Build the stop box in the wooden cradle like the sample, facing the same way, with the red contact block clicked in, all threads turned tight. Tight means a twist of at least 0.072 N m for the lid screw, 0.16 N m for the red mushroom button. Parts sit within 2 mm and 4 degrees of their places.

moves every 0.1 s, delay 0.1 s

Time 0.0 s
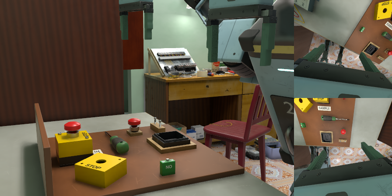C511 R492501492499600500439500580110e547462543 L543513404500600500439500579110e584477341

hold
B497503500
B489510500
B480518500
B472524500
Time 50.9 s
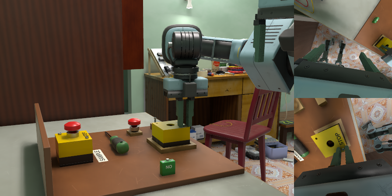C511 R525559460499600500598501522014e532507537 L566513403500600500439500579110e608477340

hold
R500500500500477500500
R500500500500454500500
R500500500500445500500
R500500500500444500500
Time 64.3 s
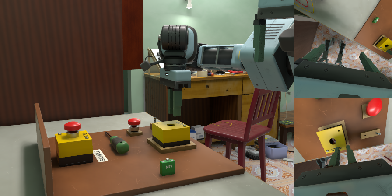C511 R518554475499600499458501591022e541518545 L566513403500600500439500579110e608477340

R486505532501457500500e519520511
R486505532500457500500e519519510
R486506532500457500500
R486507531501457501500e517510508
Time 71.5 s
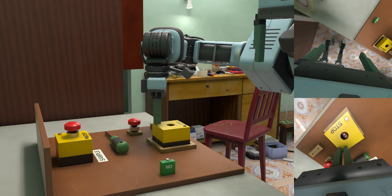C511 R507559468499600499480499402008e535512540 L566513403500600500439500579110e608477340

R500501501500557499500
R500501501500557499500
R500501501500556500500
R500501500500556500500
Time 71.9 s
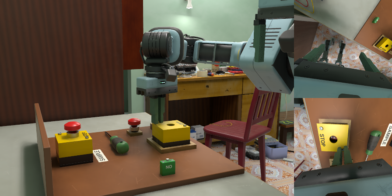C511 R507559468499600499414499450008e535512540 L566513403500600500439500579110e608477340

R500501500500556500500
R500501501500555500500
R500501501500555500500
R500501501500555499500
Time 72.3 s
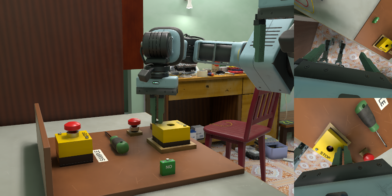C511 R507559468499600499405499531008e535512540 L566513403500600500439500579110e608477340

R500501501500555499500
R500501500500556500500
R500501500500556500500
R500501501500555500500
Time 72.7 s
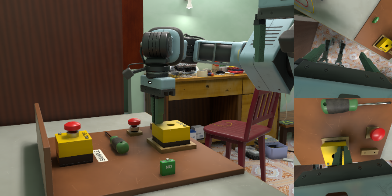C511 R506559468499600499459500591008e535512540 L566513403500600500439500579110e608477340

R500500501500555500500
R500500500500556500500
R500500500500556500500
R500500500500555500500
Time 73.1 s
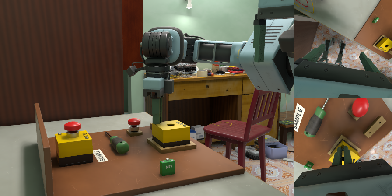C511 R506559468499600500540501592008e535511540 L566513403500600500439500579110e608477340

R500500500500556500500
R500500500500556500500
R500500500499555500500
R500500500499552500500
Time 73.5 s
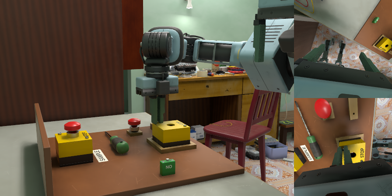C511 R507559468499600500595501532008e535511540 L566513403500600500439500579110e608477340

R500500500500533500500
hold
hold
hold
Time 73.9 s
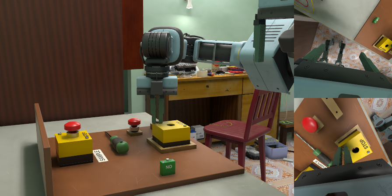C511 R507559468500600500600500493008e535511540 L566513403500600500439500579110e608477340

R500500500500500500510
R500500500500500500506
hold
hold
R500500500500488500500
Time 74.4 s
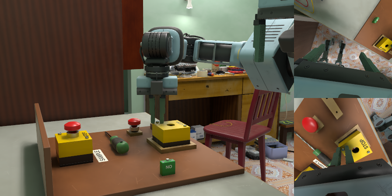C511 R507559468499600499600500493014e535511540 L566513403500600500439500579110e608477340

R500500500500466500500
R500500500500450500500
R500500500500444500500
R500500500500444500500
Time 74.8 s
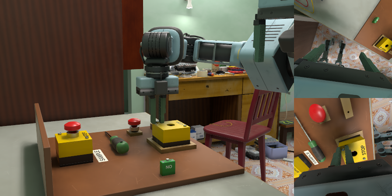C511 R507559468500600500593501536014e535511540 L566513403500600500439500579110e608477340

R500500500500445500500
R500500500500445500500
R500500500500444500500
R500500500500445500500
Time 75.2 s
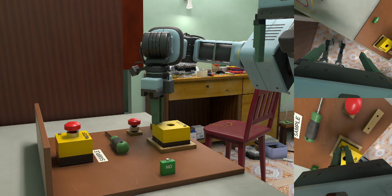C511 R507559468499600500535501594014e535511540 L566513403500600500439500579110e608477340

R500500500500444500500
R500500500500444500500
R500500500500444500500
R500500500500445500500
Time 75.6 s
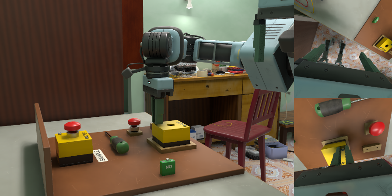C511 R507559468499600500454500589014e535511540 L566513403500600500439500579110e608477340

R500500500500445500500
R500500500500444500500
R500500500500445500500
R500500500500445500500
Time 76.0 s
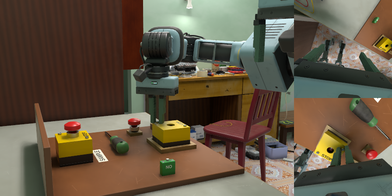C511 R507559468499600499403500526014e535511540 L566513403500600500439500579110e608477340

R500500500500444500500
R500500500500445500500
R500500500500445500500
R500500500500444500500
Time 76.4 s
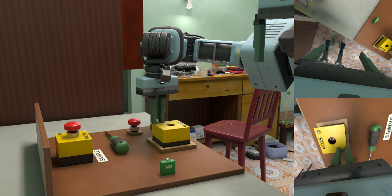C511 R507559468500600500416500446014e535510540 L566513403500600500439500579110e608477340

R500500500500444500500
R500500500500445500500
R500500500500444500500e500505500 Le500500499
R499500500499444500500
